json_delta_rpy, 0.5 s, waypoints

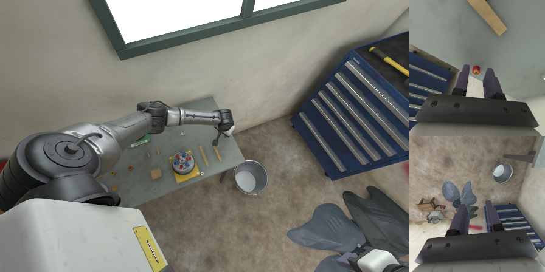R 400 -230 429, 0 0 -100, 16 99 0, 35. L 526 327 46, 13 3 -99, -27 96 0, 30. Base. Head 54 65. Camera 195 49 899, 24 34 -91, 81 -58 0

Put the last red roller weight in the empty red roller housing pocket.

{"right": {"position": {"x": 0.2, "y": 0.1, "z": -0.3}}, "left": {"position": {"x": -1.7, "y": 0.6, "z": -29.5}, "rotation": {"roll": 0.5, "pitch": 0.1, "yaw": 0.5}}, "base": {"forward": -0.1, "left": 0.1, "turn_left": 0.0}}
